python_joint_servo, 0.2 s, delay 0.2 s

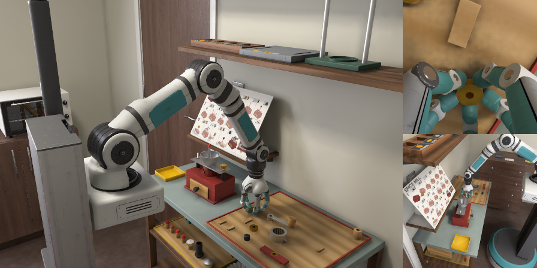R joints -7 57 90 0 33 -57, 628 70 29, 0 0 -100, 45 89 0, 23, tips 0 -19 146, 18 -6 145, 11 15 145, -11 16 145, -19 -6 145. Torso joints 811. Camera -193 -948 818, 46 82 -34, 87 -49 0
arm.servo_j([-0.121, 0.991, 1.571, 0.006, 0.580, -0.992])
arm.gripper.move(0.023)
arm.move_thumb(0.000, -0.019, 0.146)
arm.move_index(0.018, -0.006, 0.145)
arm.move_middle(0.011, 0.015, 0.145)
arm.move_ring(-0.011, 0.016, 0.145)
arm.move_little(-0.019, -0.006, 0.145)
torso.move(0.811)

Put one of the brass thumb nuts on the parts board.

arm.servo_j([-0.120, 1.001, 1.567, 0.005, 0.571, -0.992])
arm.gripper.move(0.008)
arm.move_thumb(0.000, -0.005, 0.138)
arm.move_index(0.000, -0.003, 0.135)
arm.move_middle(0.001, 0.002, 0.135)
arm.move_ring(-0.001, 0.000, 0.134)
arm.move_little(-0.003, 0.001, 0.136)
